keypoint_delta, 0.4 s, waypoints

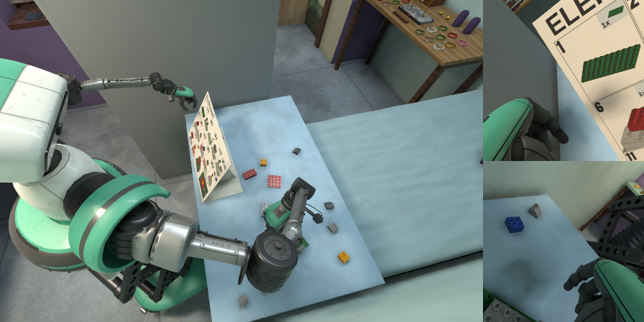R 109 884 249, 1 100 0, -83 1 -55, 49, tips 15 3 124, 15 91 125, 6 44 70, -10 41 61, -22 40 55. L -285 828 845, 0 100 0, -87 0 -50, 14, tips 15 -27 124, 15 -67 125, 7 -43 74, -10 -40 66, -21 -39 60. Base. Camera 1697, -2 85 53, 100 3 0

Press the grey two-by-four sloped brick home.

R499527499502500503495499498t500499500i500500500m500500504r500499505l500500504 L500500500504500503497500498t500500500i500500500m500500500r500500499l500500500 B500500500
